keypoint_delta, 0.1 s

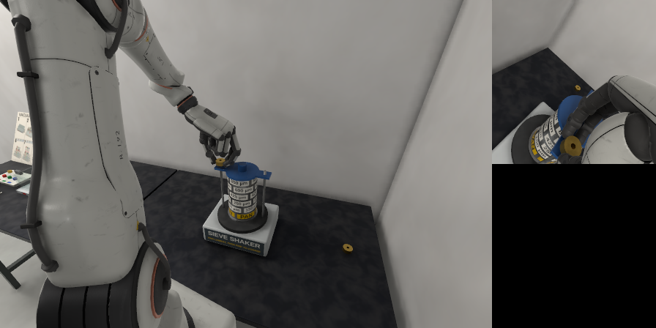R -88 367 667, 0 100 0, 99 0 -16, 22, tips 22 45 176, 33 87 177, 9 89 177, -14 59 81, -31 59 73. Base. Camera 671, 0 50 87, 100 0 0

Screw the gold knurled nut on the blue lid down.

R503500501519500508480500489t502524492i499491497m500490496r500501499l500501499
